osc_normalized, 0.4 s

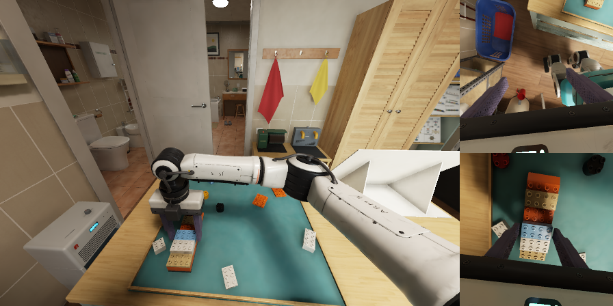R 478 -1 54, 0 0 -100, -38 -93 0, 73. L 232 292 324, 0 0 -100, 0 -100 0, 128. Base. Head -20 29. Camera 156 -31 500, 83 -29 -48, -34 -94 0

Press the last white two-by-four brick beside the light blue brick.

[0.000, 0.000, 0.087, 0.000, 0.000, 0.000, -0.15, 0.000, 0.000, 0.000, 0.000, 0.000, 0.000, -1.00, 0.000, 0.000, 0.000, 0.000, 0.000]
